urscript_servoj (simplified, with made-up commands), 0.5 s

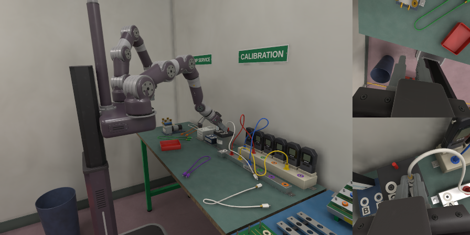R joints -24 68 0 91 58 -28 -29, 611 -39 133, 67 -14 -73, -18 -98 3, 12. L joints 42 6 23 115 0 36 -36, 295 397 303, 0 0 -100, 10 -99 0, 23. Torso joints 824. Base. Camera -150 -1020 533, 40 88 -25, 91 -42 -5
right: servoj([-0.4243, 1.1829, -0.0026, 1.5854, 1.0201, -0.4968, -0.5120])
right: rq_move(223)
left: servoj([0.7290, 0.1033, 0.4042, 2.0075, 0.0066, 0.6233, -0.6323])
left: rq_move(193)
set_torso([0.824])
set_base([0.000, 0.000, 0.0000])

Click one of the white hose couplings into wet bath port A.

right: servoj([-0.4172, 1.2365, -0.0147, 1.5378, 1.0802, -0.4635, -0.5813])
right: rq_move(255)
left: servoj([0.7240, 0.1074, 0.4030, 2.0027, 0.0045, 0.6262, -0.6256])
set_base([0.000, 0.000, 0.0001])
